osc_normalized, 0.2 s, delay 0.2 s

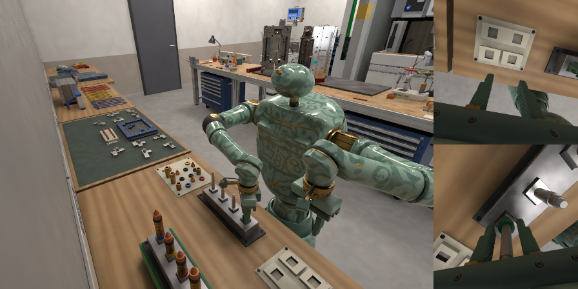R 444 119 73, 0 0 -100, -57 -82 0, 36. L 424 339 209, 0 -1 -100, 1 -100 1, 40. Base. Camera 865 565 700, -49 -73 -48, -82 57 -2

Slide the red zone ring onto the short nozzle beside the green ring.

[-0.001, -0.005, 0.253, 0.000, 0.000, 0.000, 0.35, 0.000, 0.000, 0.000, 0.000, 0.000, 0.000, 0.27, 0.000, 0.000, 0.000]
